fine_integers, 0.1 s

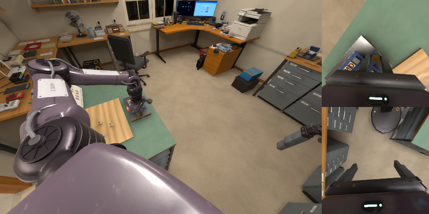R 386 -217 380, 0 0 -100, 0 100 0, 110. L 407 427 54, 0 -1 -100, -98 -22 0, 33. Base. Head 35 50. Camera 118 46 662, 52 37 -77, 57 -82 0
38645,-21706,38029,-11,-31399,13,11000,40686,42705,5389,24490,-19642,119,3325,0,0,0,6120,8727

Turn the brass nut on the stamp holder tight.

38654,-21711,38025,-13,-31408,-5,11000,40628,42676,5383,27616,-14983,-13,3325,-9,0,3,6105,8727
